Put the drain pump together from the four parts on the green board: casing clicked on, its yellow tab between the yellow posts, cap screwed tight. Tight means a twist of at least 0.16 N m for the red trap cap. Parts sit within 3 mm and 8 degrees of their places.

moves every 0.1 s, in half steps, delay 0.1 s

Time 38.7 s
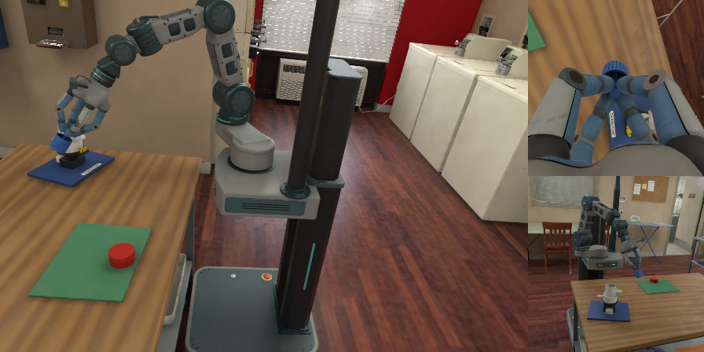C529 R373606493450583476453497588010t500483656i515500657m500513657r486500657e466530542

R435466599528502460500e406528484
R435474597526502453500e379542478
R439482596523502451500
R441492589518502455500
R453508573512502463500
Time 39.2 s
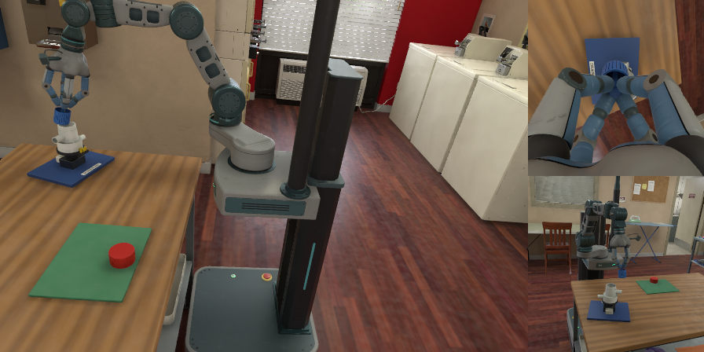C529 R359599518480598494452495588010t500483656i515500657m500513657r486500657e443537538

R468526553507502473500
R481532529502500485500e452522485
R492526507e483498486
R499514498e499488490
R501506498500500500500
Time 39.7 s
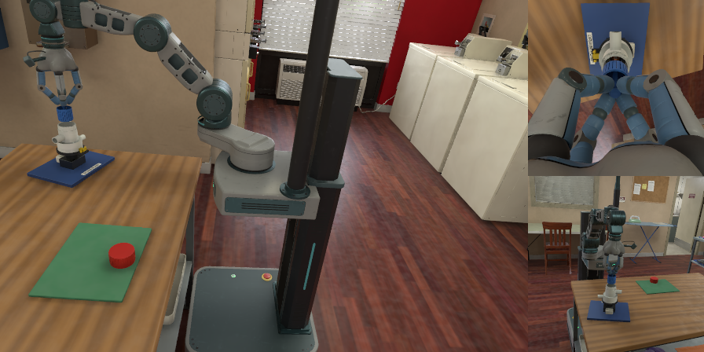C529 R352604530500600500452500588010t500483656i515500657m500513657r486500657e424545535

hold
R499500498
hold
hold
Re502492493
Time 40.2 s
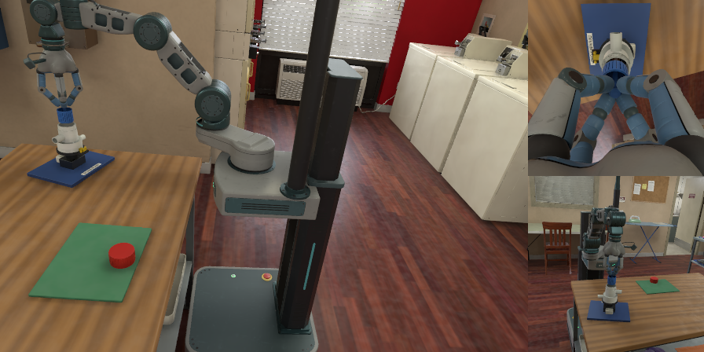C529 R352604530500600500452500588010t500483656i515500657m500513657r486500657e424545534

Re502486485
Re503484480
Re502486479
Re501486477
hold
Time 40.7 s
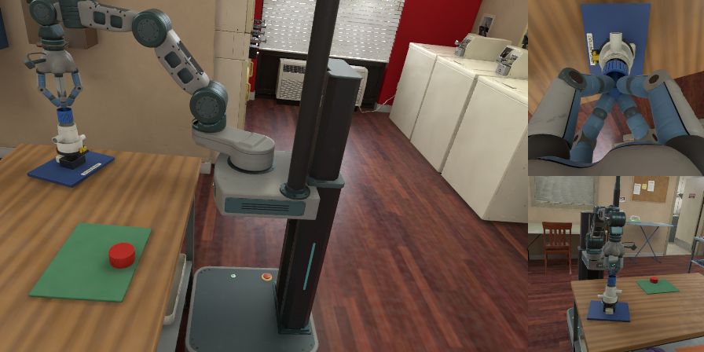C529 R352604530500600500452500588010t500483656i515500657m500513657r486500657e424542531

hold
hold
R501506502
R499514502
R499522502
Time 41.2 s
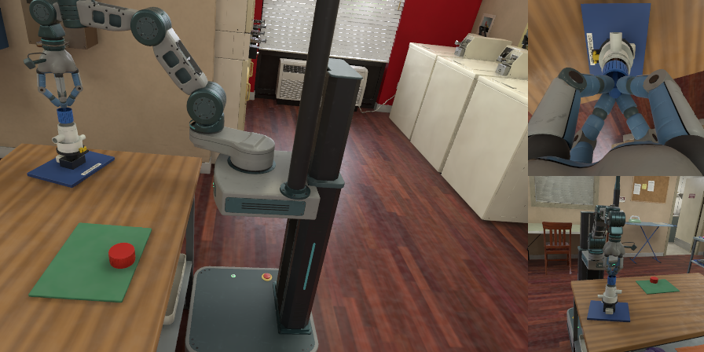C529 R352605530500600500452500588010t500483656i515500657m500513657r486500657e424541529

R499526502
R500532500
R500536500
R500536500
R500534500
